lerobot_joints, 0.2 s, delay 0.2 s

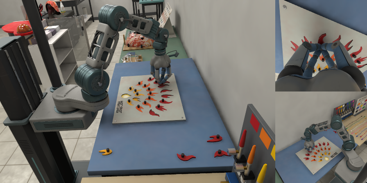R joints 22 -64 27 98 0 55 157, 516 207 52, 0 0 -100, -43 -90 0, 6, tips 0 -11 157, 13 0 157, 0 14 157, -12 0 157. Torso joints 582. Base. Camera 459 -831 642, -7 84 -53, 100 2 -9
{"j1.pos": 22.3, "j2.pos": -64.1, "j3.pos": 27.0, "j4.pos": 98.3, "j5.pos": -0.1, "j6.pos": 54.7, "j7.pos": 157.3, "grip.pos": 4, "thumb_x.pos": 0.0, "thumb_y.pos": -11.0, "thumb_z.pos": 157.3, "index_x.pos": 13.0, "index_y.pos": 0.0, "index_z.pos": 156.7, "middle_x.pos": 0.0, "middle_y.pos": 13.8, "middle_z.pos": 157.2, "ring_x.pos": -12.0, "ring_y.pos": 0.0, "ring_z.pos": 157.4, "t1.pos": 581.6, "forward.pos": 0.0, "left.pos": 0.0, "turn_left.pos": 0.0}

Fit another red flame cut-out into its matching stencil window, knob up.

{"j1.pos": 22.6, "j2.pos": -64.4, "j3.pos": 28.1, "j4.pos": 99.6, "j5.pos": -0.2, "j6.pos": 52.3, "j7.pos": 157.3, "grip.pos": 0, "thumb_x.pos": 0.0, "thumb_y.pos": -0.4, "thumb_z.pos": 151.6, "index_x.pos": -1.8, "index_y.pos": 0.0, "index_z.pos": 148.4, "middle_x.pos": 0.0, "middle_y.pos": -1.9, "middle_z.pos": 148.3, "ring_x.pos": 4.1, "ring_y.pos": 0.0, "ring_z.pos": 148.0, "t1.pos": 581.6, "forward.pos": 0.0, "left.pos": 0.0, "turn_left.pos": 0.0}
